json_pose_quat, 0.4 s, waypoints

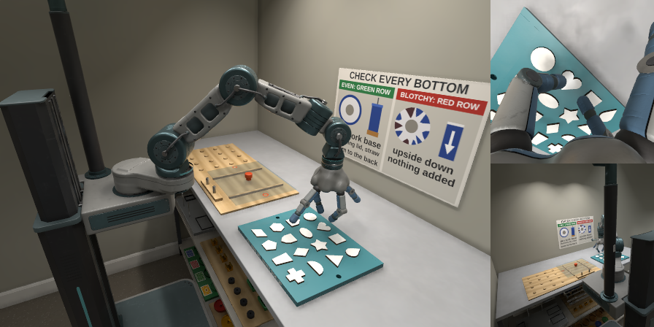R 566 -361 67, 0 0 -100, 0 -100 0, 31, tips 0 -25 157, 124 0 138, 0 24 156, -123 0 139. Base. Camera 25 -924 558, 39 83 -40, 90 -43 -1
{"arm": {"position": [0.566, -0.361, 0.067], "rotation": [0.001, 1.000, -0.001, 0.001], "gripper": 0.031, "thumb": [0.000, -0.025, 0.157], "index": [0.124, 0.000, 0.138], "middle": [0.000, 0.024, 0.156], "ring": [-0.123, 0.000, 0.139]}, "base": [0.000, 0.000, 0.000]}

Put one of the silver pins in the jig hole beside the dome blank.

{"arm": {"position": [0.566, -0.361, 0.072], "rotation": [0.000, 1.000, -0.001, 0.000], "gripper": 0.033, "thumb": [0.000, -0.026, 0.158], "middle": [0.000, 0.026, 0.157]}}
